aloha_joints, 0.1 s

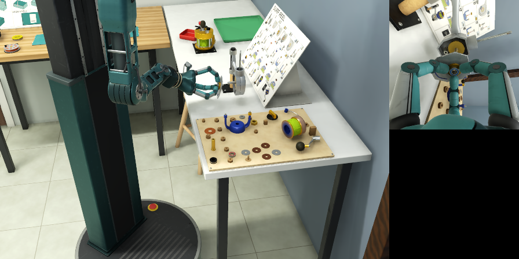R joints -108 -12 92 -49 -41 125, 161 377 94, 79 58 -17, 53 -54 65, 20, tips 0 -20 137, 18 10 138, -13 7 135. Torso joints 745. Base. Camera 910 -818 883, -48 66 -57, 82 57 -3
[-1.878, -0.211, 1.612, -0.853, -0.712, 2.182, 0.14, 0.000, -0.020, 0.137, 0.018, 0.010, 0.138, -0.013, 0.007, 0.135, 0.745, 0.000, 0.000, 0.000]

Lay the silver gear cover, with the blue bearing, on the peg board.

[-1.836, -0.239, 1.782, -0.586, -0.872, 2.078, 0.03, 0.000, -0.013, 0.133, 0.007, 0.004, 0.130, -0.008, 0.004, 0.132, 0.745, 0.000, 0.000, 0.000]
